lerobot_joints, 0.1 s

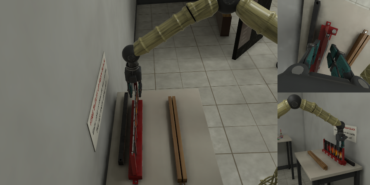R joints 122 12 22 70 -28 -59 95, 927 -188 145, -1 1 -100, -97 -24 1, 34. Torso joints 626. Base. Camera 578 829 1009, 24 -74 -63, -96 -25 -7
{"j1.pos": 122.4, "j2.pos": 11.7, "j3.pos": 22.2, "j4.pos": 70.3, "j5.pos": -28.4, "j6.pos": -59.1, "j7.pos": 94.8, "grip.pos": 30, "t1.pos": 625.8, "forward.pos": 0.0, "left.pos": 0.0, "turn_left.pos": 0.0}

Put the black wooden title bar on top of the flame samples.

{"j1.pos": 122.8, "j2.pos": 11.7, "j3.pos": 22.2, "j4.pos": 70.3, "j5.pos": -28.3, "j6.pos": -59.5, "j7.pos": 94.7, "grip.pos": 33, "t1.pos": 625.9, "forward.pos": 0.0, "left.pos": 0.0, "turn_left.pos": 0.0}
